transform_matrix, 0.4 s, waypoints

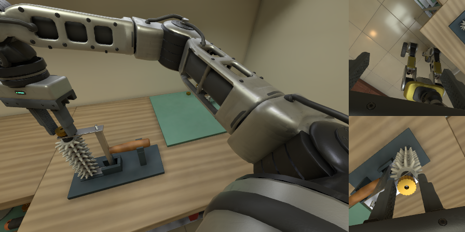R 452 -51 1056, 0 0 -100, 78 62 0, 35. L 366 233 1301, 0 0 -100, 0 -100 0, 110. Base. Head -46 37. Camera 101 -62 1271, 56 -57 -60, -72 -70 0
right matrix: -0.623 0.783 0.000 0.452 0.783 0.623 -0.004 -0.051 -0.003 -0.002 -1.000 1.056; gripper: 0.035
left matrix: 1.000 0.002 0.001 0.366 0.002 -1.000 0.000 0.233 0.001 0.000 -1.000 1.301; gripper: 0.110
base: 0.000 0.000 0.000
head: -0.798 0.640

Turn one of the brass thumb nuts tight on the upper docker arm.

right matrix: -0.999 -0.040 0.004 0.452 -0.040 0.999 -0.001 -0.051 -0.003 -0.001 -1.000 1.056
left matrix: 1.000 0.002 0.001 0.365 0.002 -1.000 0.000 0.233 0.001 0.000 -1.000 1.301
